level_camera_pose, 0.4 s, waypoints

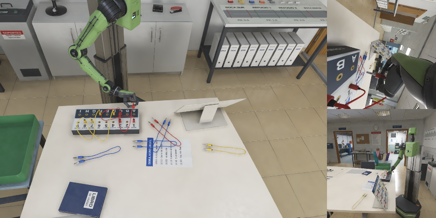R -93 1206 992, 48 38 -79, 87 -8 49, 2, tips 19 34 106, 19 57 108, 7 45 62, -11 43 56. Base. Camera 1358, 6 77 63, 100 -8 0
R477801498548538421587492549002t500500500i500500500m500500500r500500500 B500500500

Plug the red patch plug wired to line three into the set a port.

R476808498538544419591499542000t501510495i501491495
